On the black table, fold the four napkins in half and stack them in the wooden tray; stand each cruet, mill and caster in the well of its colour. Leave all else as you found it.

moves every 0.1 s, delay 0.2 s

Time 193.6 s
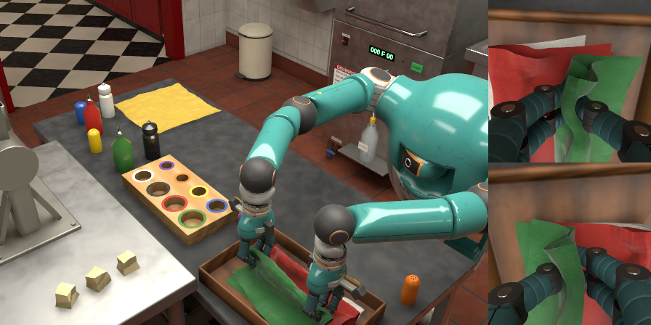C536 R509714458500600500571500570000t500495647i512505647m488506648e535661528 L542714423500600500428500430000t500509646i512497647m488498647e616658439

R497505497 L500504498
L500502499
R499501500
hold
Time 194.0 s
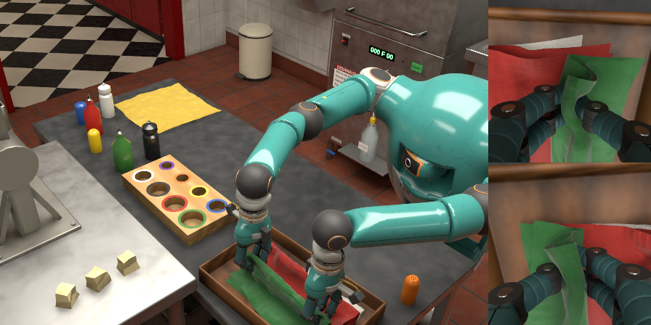C536 R508716457500600500571500570000t500495647i512505647m488506648e539663525 L542716422500600500428500430000t500509646i512497647m488498647e615659440

hold
hold
R500498501t500516491i500489494m500486493 L500499500t500485492i500512494m500511494
R501497501t500500496i500502498m500500497 L500498500t500499497i500497498m500497498
R502497502t500483498i500518499m500516498 L501497501t500514499i500481499m500480499
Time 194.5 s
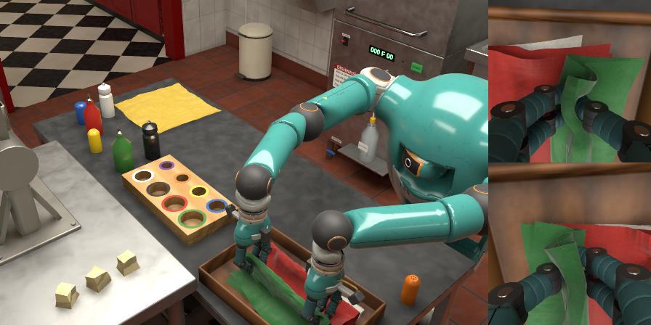C536 R507716457500600500571500570000t500495647i512505647m488506648e539663524 L542717422500600500428500430000t500509646i512497647m488498647e615659440

R503497503t500477499i500522500m500521499 L503498502t500520500i500479500m500476500
R503498503t500477501i500523501m500522500 L503498503t500520501i500477500m500477500
R504498503t500488500i500512500m500513500 L504498504t500511500i500487500m500487500
R505498504501500499500t500496500m500505500 L504497505501500499500t500503500m500495500
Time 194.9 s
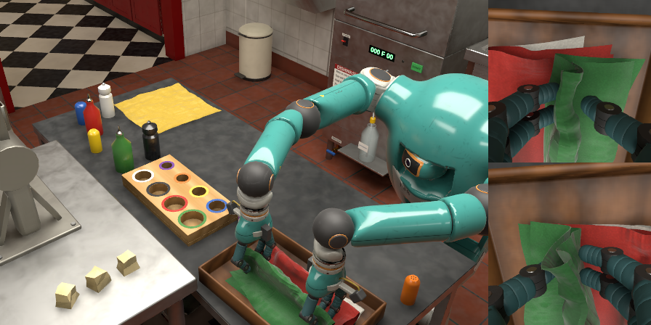C536 R508715458499600500571500570024t500478645i512520647m488520647e537662527 L543716423500600500429500430025t500523645i512481647m488480647e616658439

R506497505502500498500 L504497505502500498500
R505497505502500498500 L504498505502500498500
R504498505501500498500 L505498504502500498500
R506498505502500497500 L506497505502500498500
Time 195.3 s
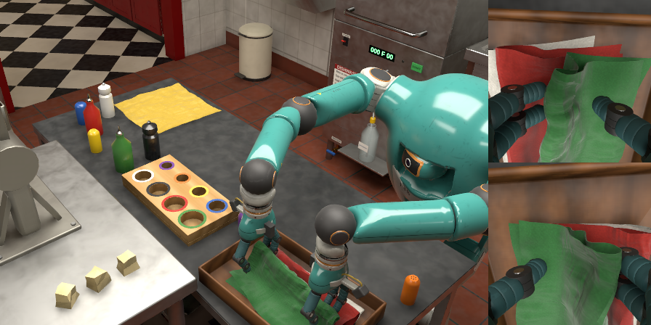C536 R510714460501600502571498570040t500471645i512528646m488528647e535661529 L544715425502600501429502430040t500529645i512472646m488472647e617658438

R507498506503500497500 L506497506503500497500
R507497506503500497500 L507498507503500497500
R507497508504500496500 L508497508503500497500
R509496508504500496500 L509496509504500496500
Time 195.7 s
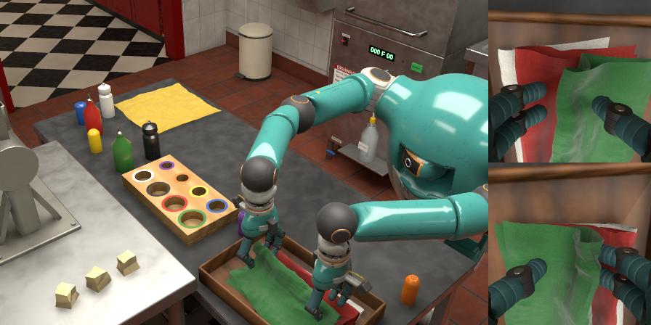C536 R513713462505600505571493570040t500471645i512528646m488528647e534661530 L547713427505600505429507430040t500529645i512472646m488472647e618657438

R510496509503500497500 L509495509504500496500
R510495509503500497500 L510496509503500496500
R509496510503500496500 L510495509503500497500
R510496509503500496500 L509495508503500497500
